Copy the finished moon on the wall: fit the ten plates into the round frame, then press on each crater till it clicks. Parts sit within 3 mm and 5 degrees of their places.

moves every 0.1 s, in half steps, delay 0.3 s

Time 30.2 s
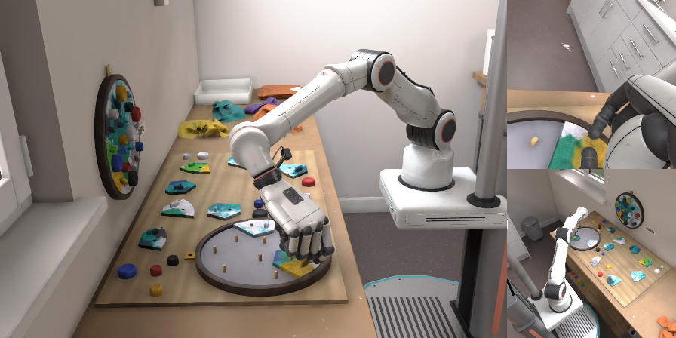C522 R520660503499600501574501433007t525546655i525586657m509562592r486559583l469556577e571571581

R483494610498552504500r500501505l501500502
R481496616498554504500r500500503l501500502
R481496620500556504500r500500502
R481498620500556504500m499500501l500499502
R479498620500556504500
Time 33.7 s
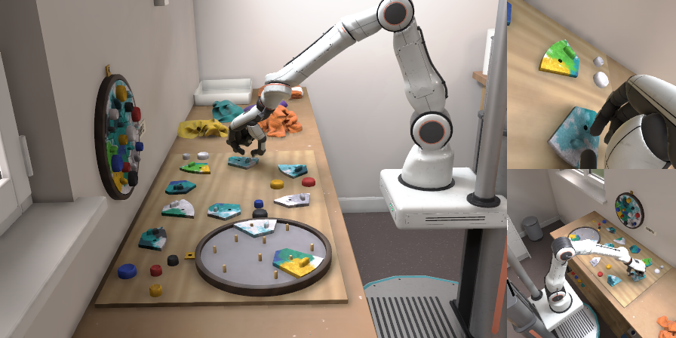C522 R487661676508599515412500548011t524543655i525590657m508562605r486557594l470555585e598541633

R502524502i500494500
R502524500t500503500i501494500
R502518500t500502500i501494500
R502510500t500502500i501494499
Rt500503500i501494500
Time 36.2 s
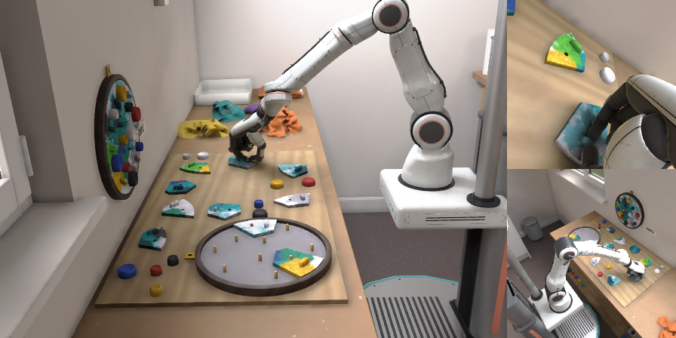C522 R487666676508599515412500548000t524551654i527578656m509562598r486557588l471554578e595542634

R495436440500464500500
R496456426500456500500
R496480422498452500500
R496498424498454500500
R494500428498456500500
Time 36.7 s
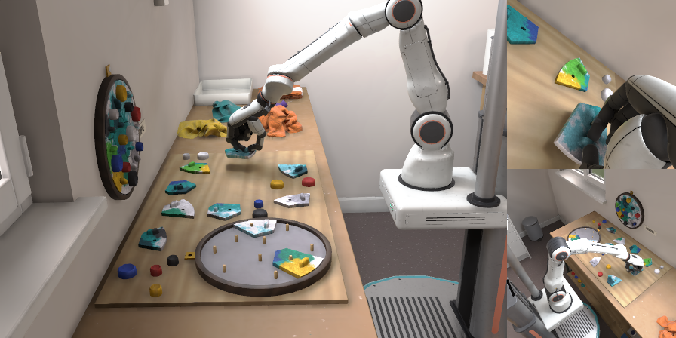C522 R486653667505598517405499530000t524551654i527578656m509562598r486557588l471554578e603539631

R495500430496458500500
R496498430496458500500
R496498428498456500500
R496500426498454500500
R496500420496452498500
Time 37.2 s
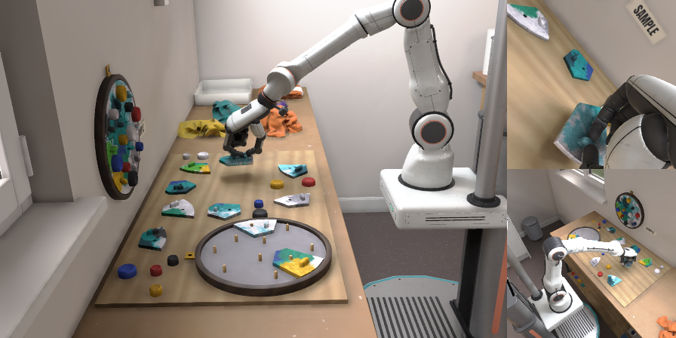C522 R484652648498598519401500489000t524551654i527578656m509562598r486557588l471554578e607538629

R493498410496446498500
R492498402496440500500
R492500396496436500500
R492500394496434500500
R491500390496432500500
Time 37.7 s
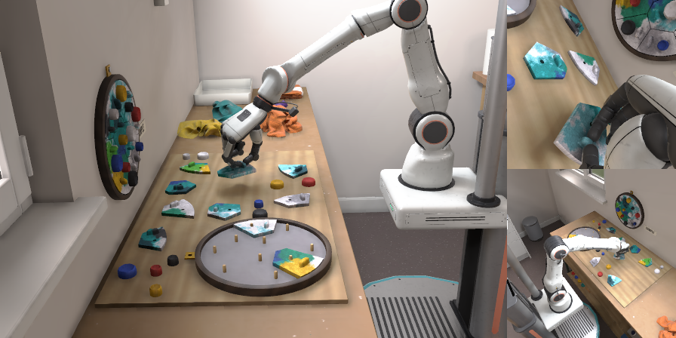C522 R482652625490598517416501445000t524551654i527578656m509562598r486557588l471554578e604539628

R491500390496432498500
R492500392496432498500
R492500392496432498500
R492502392496432498500
R492502394496434498500
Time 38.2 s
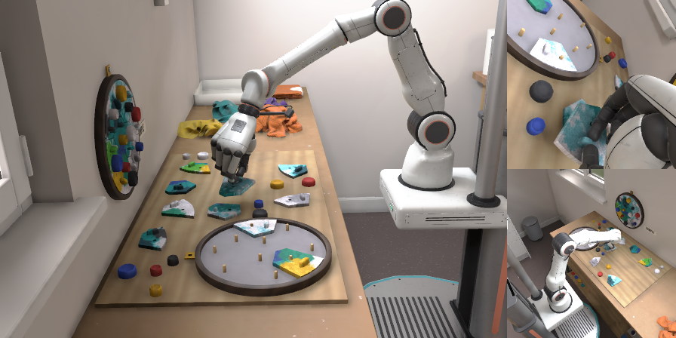C522 R479652596483598508465501406000t524551654i527578656m509562598r486557588l471554578e592543625

R490502398498436498500
R490500400498436498500
R490500404498440498500
R493502408498444498500
R492506418498450500500
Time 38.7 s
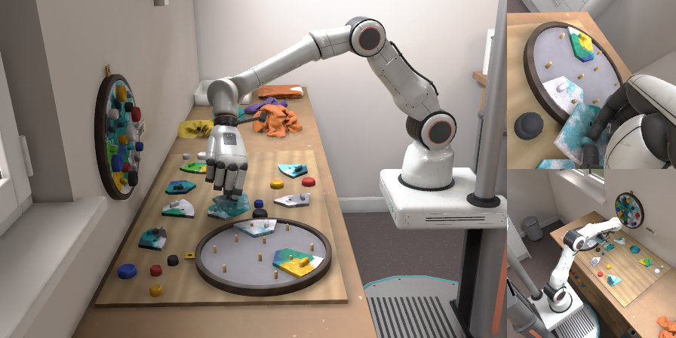C522 R476652566482598496526501404000t524551654i527578656m509562598r486557588l471554578e573555617

R493512432498458500500
R496520450498468498500
R497522466500478498500
R499514484500490500500
R502504498
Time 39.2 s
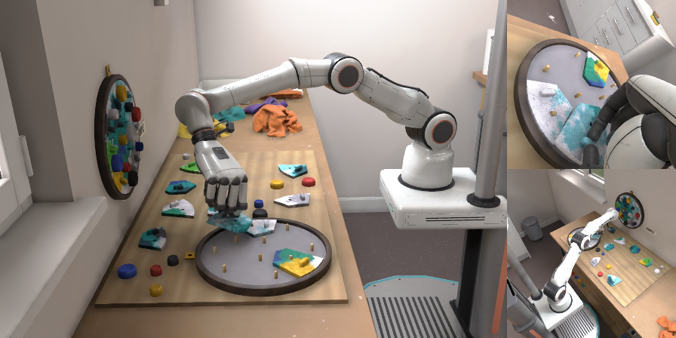C522 R474654544486598488568501427000t524551654i527578656m509562598r486557588l471554578e556577604

R502500504498500500500
hold
R502498502
hold
R502498502500502498500
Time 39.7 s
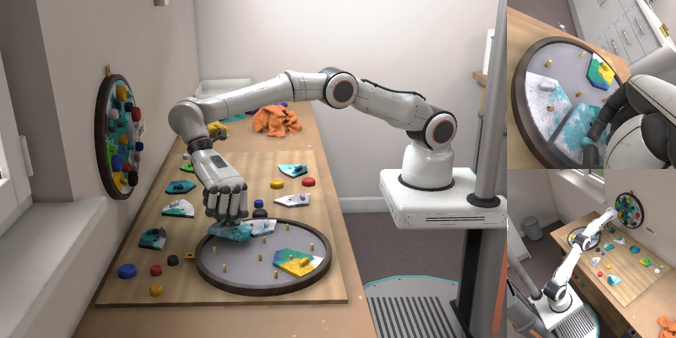C522 R473657540487598486573500432000t524551654i527578656m509562598r486557588l471554578e551586600

R500500502498506494500
R500504502495508492500
R500506502496506494500
R502508502
R504508502500500500500
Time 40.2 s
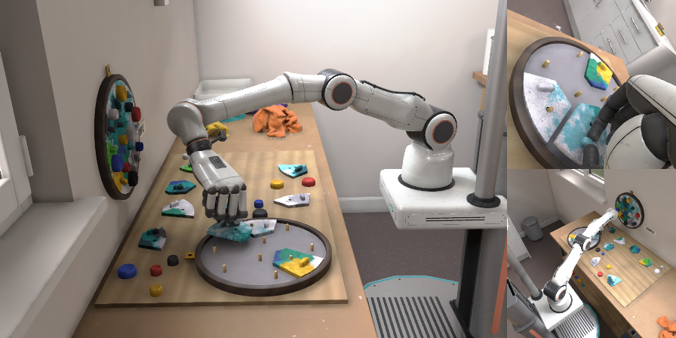C522 R473657540490598486571497430000t524551654i527578656m509562598r486557588l471554578e551587600

R502508502
R502508502
R502510502
R502508502
R502508502
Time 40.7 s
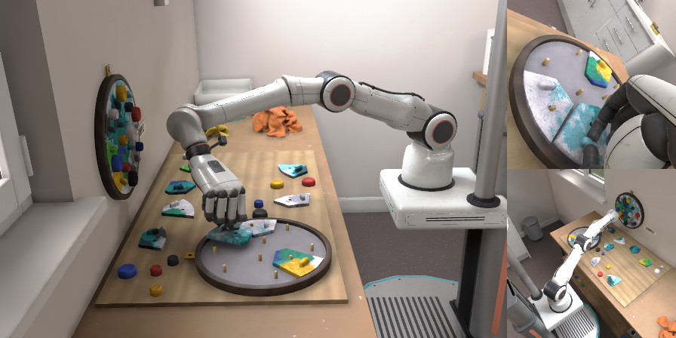C522 R473660540491598485570495429000t524551654i527578656m509562598r486557588l471554578e550589601

R502508502
R502506502
R502502502
R502500502
hold
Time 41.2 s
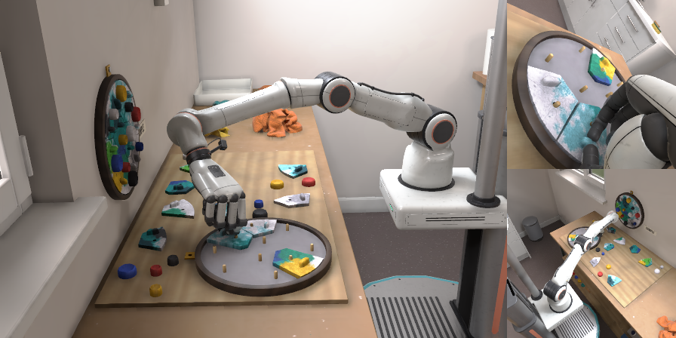C522 R473663540491598485570495429000t524551654i527578656m509562598r486557588l471554578e550589601

hold
Rt501508497i501492496l500499500
R502496502t500502499i500498499l500499500
Rt500499500i500501500l500501500
R502494502t500498500i500501500l501501500
R502490502t500498500i500502500
R502484502t500498500i500502500
R499474508500502500500t500494500i499508500m500500502r500500501l500500501
R492464521500506502500t501495500i499508500m500500503r500500503l500500504
R476466554498516504500i499506500m500500503
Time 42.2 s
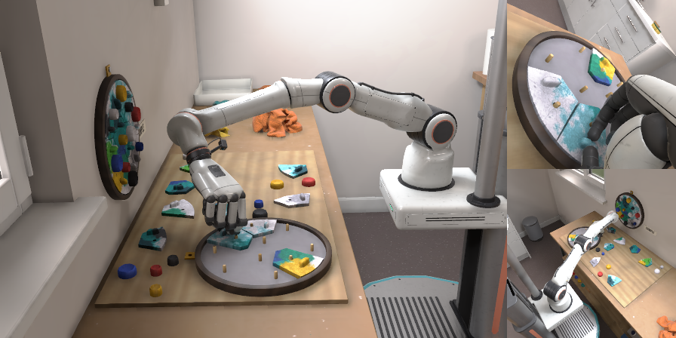C522 R473663540491598485570495429001t524549654i526580657m509562598r486557588l471554578e550589601

R459476590496524504500m500500503r499500503l500501504
R447488613496530506500m500500503r499500503
R445496615497532508500m500500503
R447498617497532508500m500500503l500501501
R445498619499532508500
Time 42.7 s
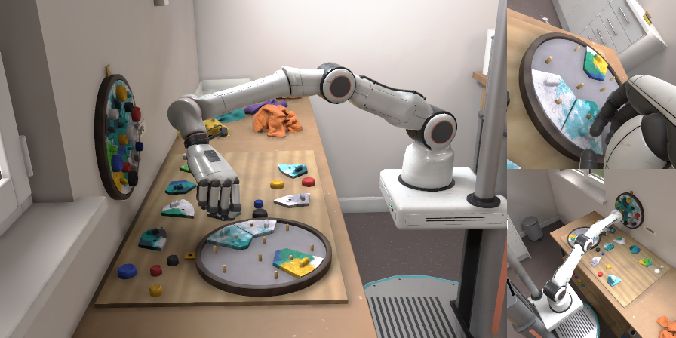C522 R467656551487598485562496422011t524543654i525589657m509562602r486557591l470554582e551583607

R443498617501532510500
R443498617501534510500l501500501
R443498617501534510500
R443498617501534510500
R443502615501532510500
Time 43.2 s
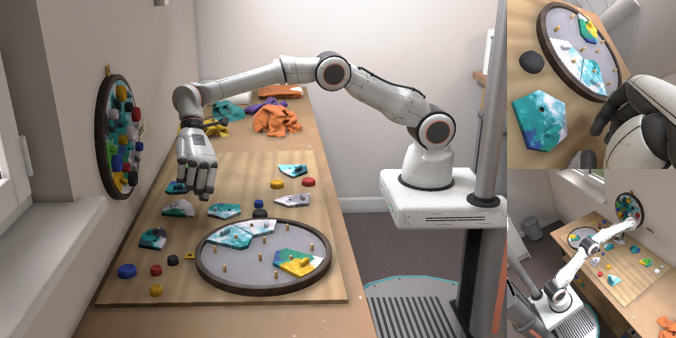C522 R451655582477597488536497407011t525543654i525590657m509561605r486557593l469556584e551579623

R447506611503532510500
R457512586503524510500
R472516556503516508500
R486516527
R497508508502504504500
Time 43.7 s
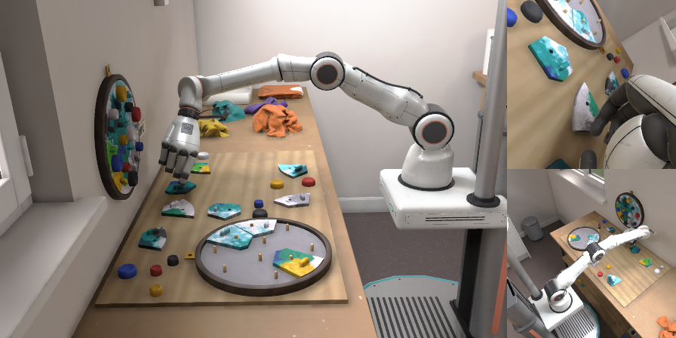C522 R435656614468595497506499400011t525543654i525590657m509561605r486557594l470556585e550582635

hold
R502500498
hold
hold
R502506498t500503501i500497500
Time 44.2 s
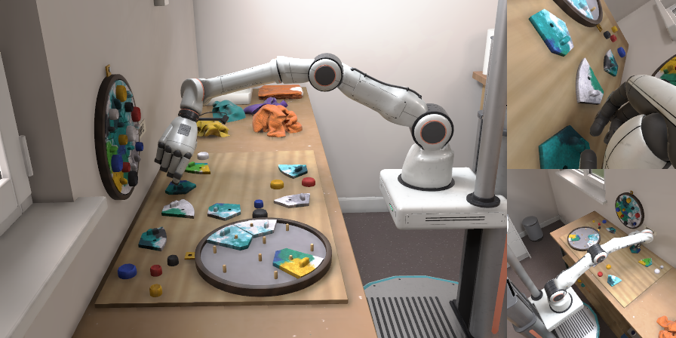C522 R431659622465594501498500400011t525543654i525590657m509561605r486557594l470556585e550583638

R502516498t500505501i500495500
R502524498500500498500i500494500
R502526500t500503500i501494500
R502520500t500503500i501494500
R502510502i501494499
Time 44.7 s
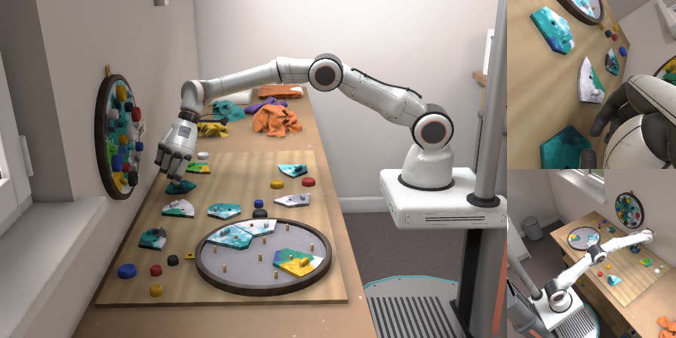C522 R431661622465594501498500400007t525546655i525587657m509561605r486557594l470556585e550583638

R502502502t500503500i500494500
Rt500499499i500499499
Rt501504497i501496497m500500498r500500499l500500499
Rt501510495i502491495m500500495r500500496l501500496
Rt501513494i502488494
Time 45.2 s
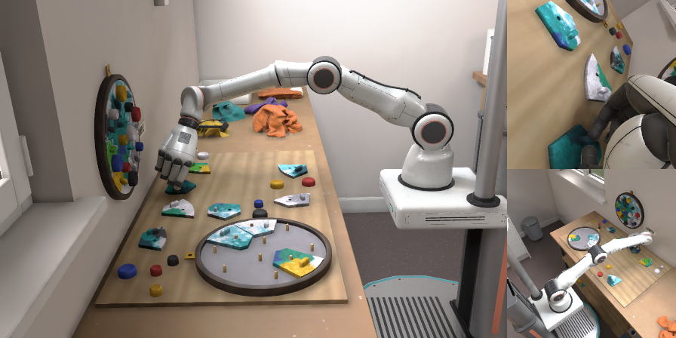C522 R431666621466594501498500400000t524550655i526579657m509561605r486557594l470556585e549585638

Rm500500495r500500496l501501496
Ri502488494m500500496r500500496l502499497
Rt502512495
Rl502498498
hold
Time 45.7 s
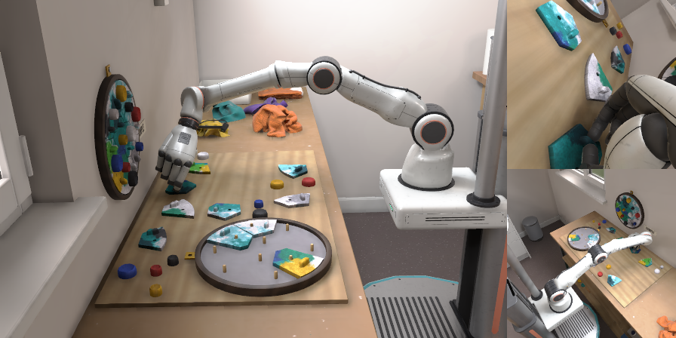C522 R431666622466594501498500400000t524551654i526579656m509562599r486557589l470556580e549585638

Rr500501500l501499499
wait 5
R502494502
R502486500
R502468496
R505450488500504500500
R513438461500518500500
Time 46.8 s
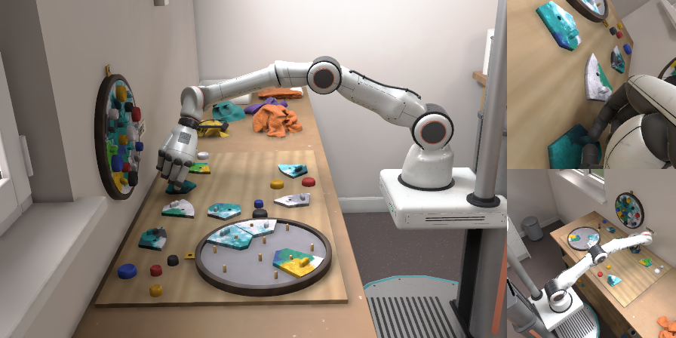C522 R431666622466594501498500400000t525551654i526578656m509561597r486557587l471554577e549585638

R518440428500534500500
R527460406502544500500
R532484399502548500500
R534494401500546502500
R533496409500544502500
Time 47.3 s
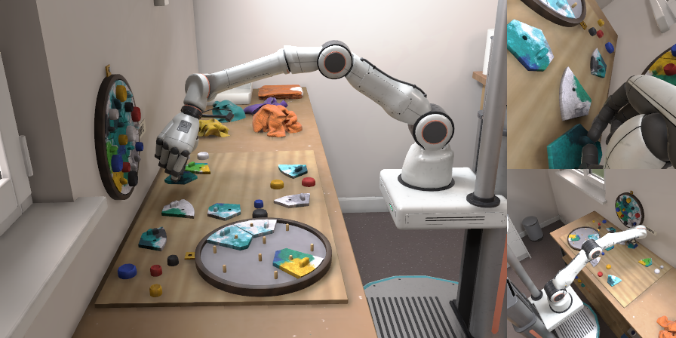C522 R433653611467594507480500402000t525551654i526578656m509561597r486557587l471554577e556573633

R532498419502540502500
R531498429502534502500
R529496436500532502500
R526496442500528502500
R524496446500526502500
